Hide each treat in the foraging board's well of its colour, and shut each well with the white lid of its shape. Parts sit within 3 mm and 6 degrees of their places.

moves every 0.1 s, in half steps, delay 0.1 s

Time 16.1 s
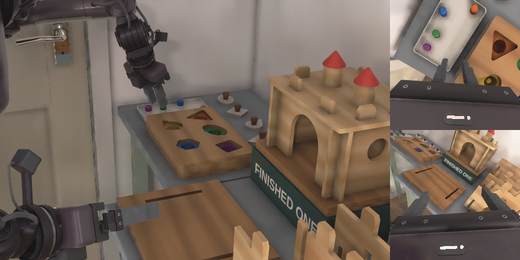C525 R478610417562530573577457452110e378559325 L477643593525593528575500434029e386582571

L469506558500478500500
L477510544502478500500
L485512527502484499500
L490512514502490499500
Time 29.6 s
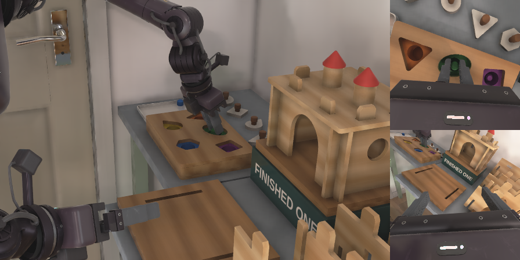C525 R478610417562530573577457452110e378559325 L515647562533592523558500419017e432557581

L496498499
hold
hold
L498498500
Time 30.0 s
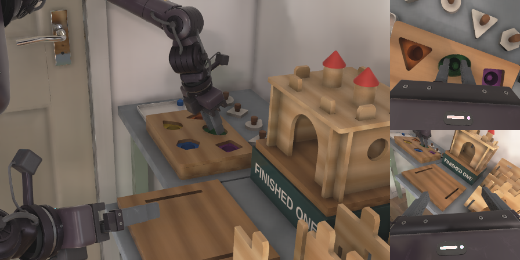C525 R478610417562530573577457452110e378559325 L515647562533592523558500419023e432557581

hold
hold
L498492500500500500495
L496486499500500502500
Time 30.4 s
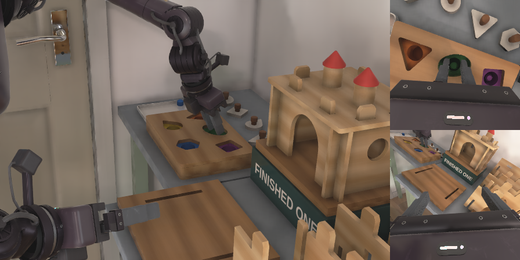C525 R478611417562530573577457452110e378559325 L515647562533592523558500419023e432557581

L496488499491500512500
L494492499484500525500
L494494499481500528495
L494498499478500530500
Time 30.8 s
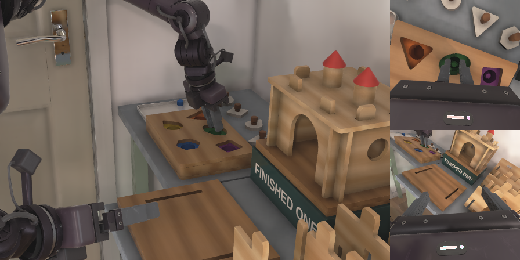C525 R478610417562530573577457452110e378559325 L515646562524596517558500419018e437552580

L492500498478500530496
L495498497481500526500
L497498495488500516497
hold
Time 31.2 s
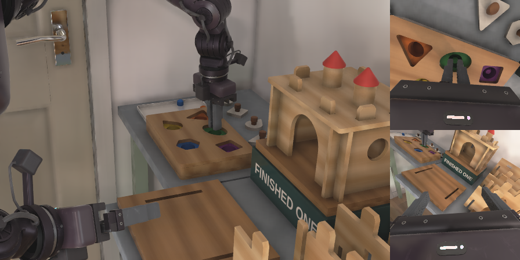C525 R478611417562530573577457452110e378559325 L514646562503600502558500419008e449541575

L496498499
L496498499500500500500
hold
L498498500
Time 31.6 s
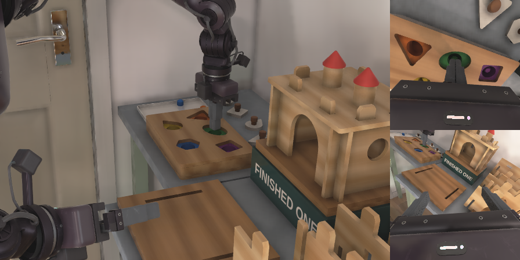C525 R478610417562530573577457452110e378559325 L514646561500600500558500419000e450540574

hold
L496506499
L496514499
L496518501
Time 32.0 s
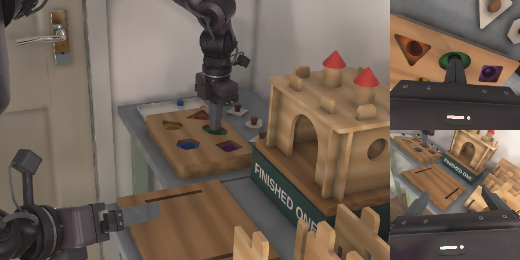C525 R478611417562530573577457452110e378559325 L514646561500600500558500419000e451540574

L498518500
L498514500
L498510500
L502504500e513490491
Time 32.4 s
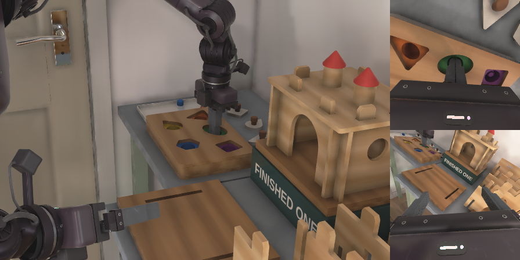C525 R478611417562530573577457452110e378559325 L514651561500600500558500419000e453540573

L505500503e515484487
hold
hold
L498496501
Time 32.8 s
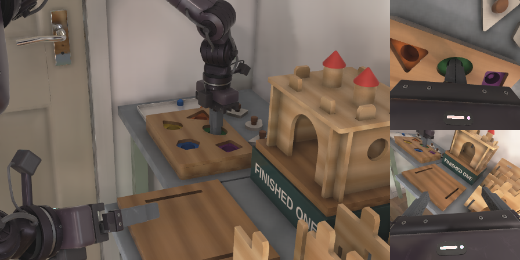C525 R478611417562530573577457452110e378559325 L515651562500600500558500419000e454538571

L496488499500498500530
L494476499
L492466498500500498500
L496470499507500487500
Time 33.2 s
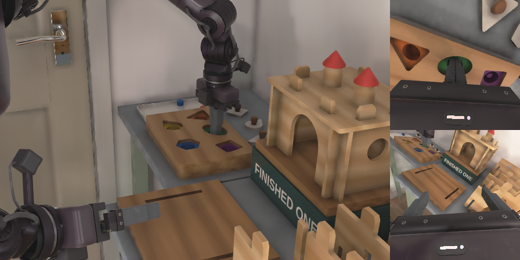C525 R478610417562530573577457452110e378559325 L515648562500600500559500419003e451538573

L500480500515500479500
L500488502518500476500
L500490502519500474500
L502492500519500474500
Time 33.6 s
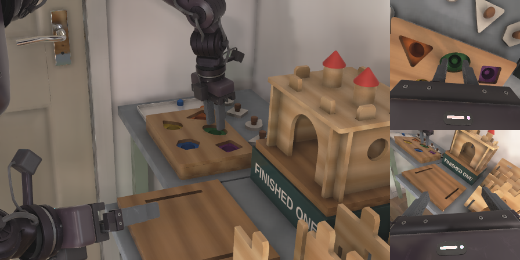C525 R478611417562530573577457452110e378559325 L515644562515598511559500419030e440546579

L502492500518500476500e444594517
L498494501512500484500e464566505
hold
hold
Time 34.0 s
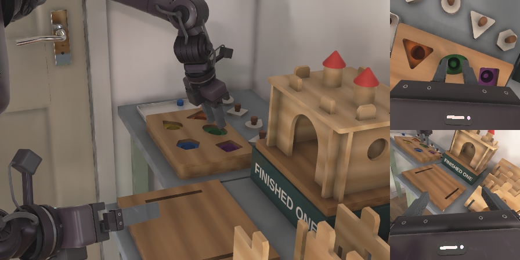C525 R478610417562530573577457452110e378559325 L515643562529594520559500419030e432560581

hold
L496494517500498500496
L491490537500496498500
L484494564502494499500
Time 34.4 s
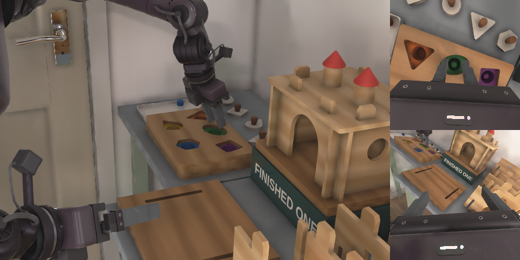C525 R478611417562530573577457452110e378559325 L515643564529593521559500420030e428565581

L482496588502490499500
L481498602502488499500
L480500608503490497500
L478502606503490497500
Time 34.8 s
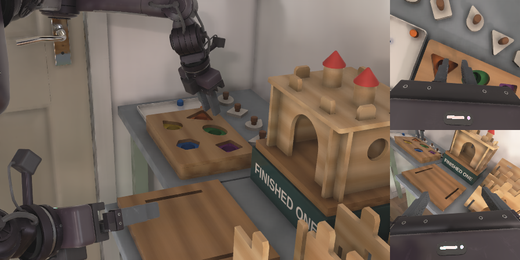C525 R478610417562530573577457452110e378559325 L512642581529593524564500423026e420573580

L480504598503488497500
L484504581503488497500
L487508563504490499500
L492510541504492499500
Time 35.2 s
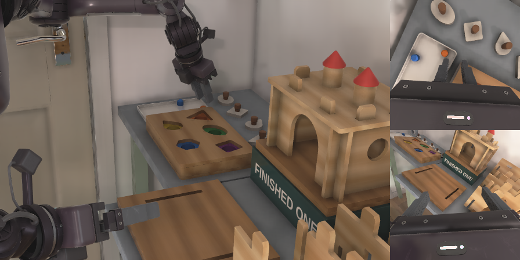C525 R478610417562530573577457452110e378559325 L509643603529592527570499429026e414576579

L495512521502494499500
L496506507
hold
hold
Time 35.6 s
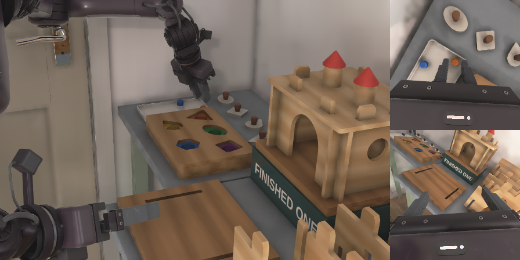C525 R478610417562530573577457452110e378559325 L508646609528591530573500432026e414577579

hold
L501506502
L505514505
L503522503
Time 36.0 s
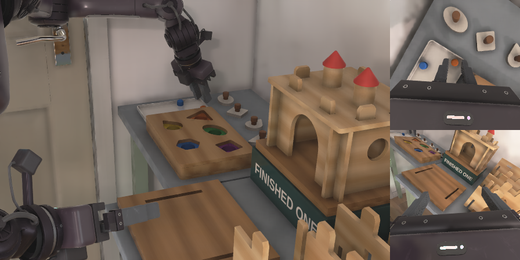C525 R478610417562530573577457452110e378559325 L508647609528591530573500432026e414577579

L503524503500500500497
L500520502
L499512498
L497506497500500498497
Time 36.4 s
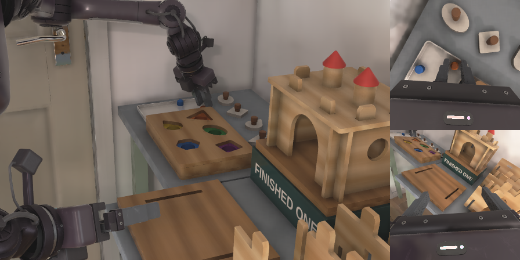C525 R478610417562530573577457452110e378559325 L509652610528591530573500432023e416576579

hold
L496498499500500500497
hold
L499498498500500500497
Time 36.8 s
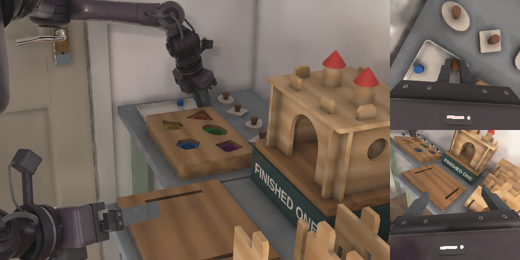C525 R478610417562530573577457452110e378559325 L509653610528591530573500432018e416577579

hold
L498498500
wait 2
L498486500
L497470495500502500500
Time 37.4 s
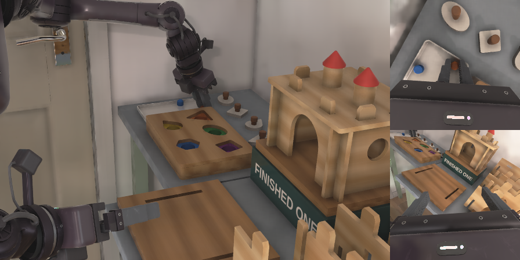C525 R478611417562530573577457452110e378559325 L509653610528591530573500432017e416577579

L497454479500512500500
L494448455500522500500
L492460430500530500500
L492474414500534500500
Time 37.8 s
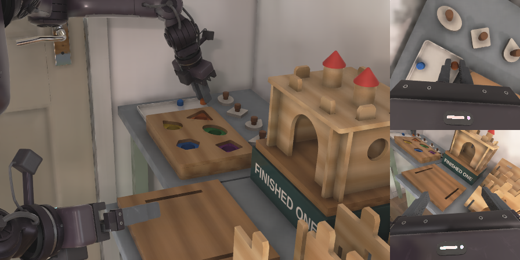C525 R478610417562530573577457452110e378559325 L509645605531591527567500426017e413577579

L493488412500538500500
L494498422500536500500
L496508441500526500500
L495516460500516500500
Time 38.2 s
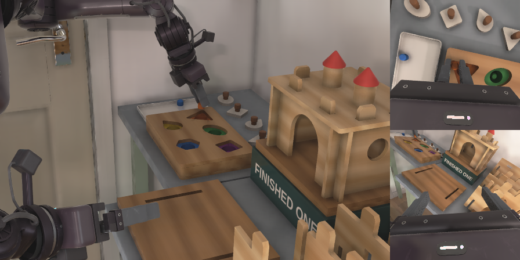C525 R478611417562530573577457452110e378559325 L507641587537591519545500411017e408579578

L497518479e498496501
L498516493
L498510500
hold
